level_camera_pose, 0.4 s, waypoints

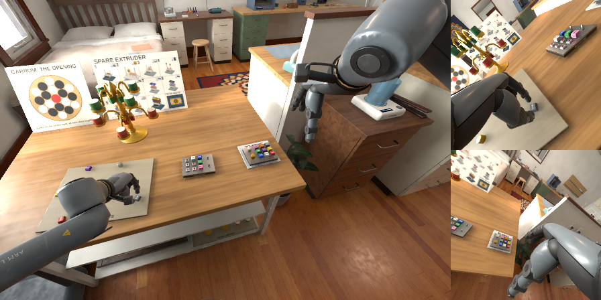R 183 263 351, 0 100 0, 7 0 100, 96, tips 17 -13 122, 29 106 124, 6 107 125, -18 107 121. L -318 566 330, 0 100 4, 7 4 -100, 9, tips 17 -29 124, 25 -65 125, 6 -44 75, -13 -40 66. Camera 1405, 0 72 69, 100 0 0
R546566338500600500507500600096t500500500i500500500m500500500r500500500 L420641332500600504507504400009t500500500i500500500m500500500r500500500

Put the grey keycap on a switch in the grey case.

L421645334500600504505504400009i500499500m500500499
